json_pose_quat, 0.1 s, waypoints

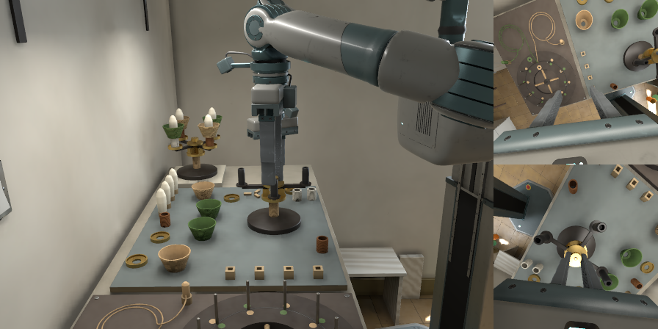R 517 -34 156, 0 0 -100, 97 23 0, 26. L 595 300 294, 0 0 -100, -36 -93 0, 70. Base. Camera 760 1056 564, -15 -94 -31, -99 16 -3
{"right": {"position": [0.517, -0.034, 0.156], "rotation": [0.000, -0.620, -0.785, 0.000], "gripper": 0.026}, "left": {"position": [0.595, 0.300, 0.294], "rotation": [0.001, 0.983, -0.183, 0.000], "gripper": 0.070}, "base": [0.000, 0.000, 0.000]}

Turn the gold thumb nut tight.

{"right": {"position": [0.518, -0.034, 0.156], "rotation": [0.000, -0.623, -0.782, 0.000], "gripper": 0.040}, "left": {"rotation": [0.001, 0.983, -0.183, -0.001]}}
